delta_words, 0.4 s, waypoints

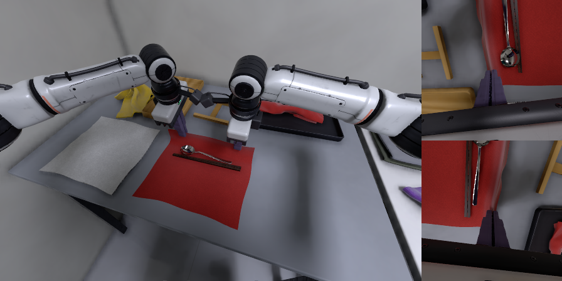R 86 413 352, 6 98 20, 29 -21 93, 2. L -95 413 411, 6 98 20, -29 21 -93, 2. Base. Head 0 48. Camera 467, 0 74 67, 100 0 0

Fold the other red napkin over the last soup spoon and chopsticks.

R left 7 up 2 near 24 tipaway 7 tipright 2 open 1 L left 7 up 4 near 23 tipaway 7 tipright 2 open 1 B500500500
